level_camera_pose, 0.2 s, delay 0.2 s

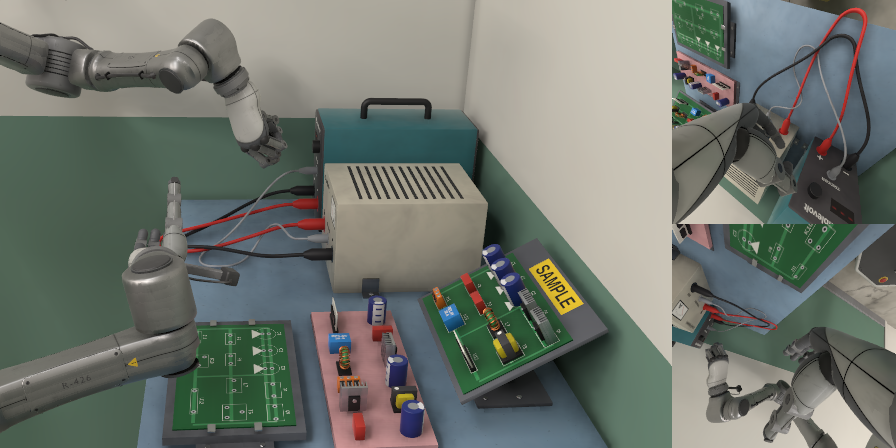R -215 498 1143, -4 -47 88, -31 84 44, 104, tips 9 -10 133, 25 112 135, 7 113 135, -11 113 131. L -86 521 1540, 57 51 64, -12 -72 68, 12, tips 16 -31 122, 18 -71 123, 7 -47 80, -11 -44 71. Base. Camera 723, 2 40 91, 100 -4 0
R446625536496453588469584544104t500500500i500500500m500500500r500500500 L479630635557551564488428568012t500500500i500500500m500500500r500500500 B500500500

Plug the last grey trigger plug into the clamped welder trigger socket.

done
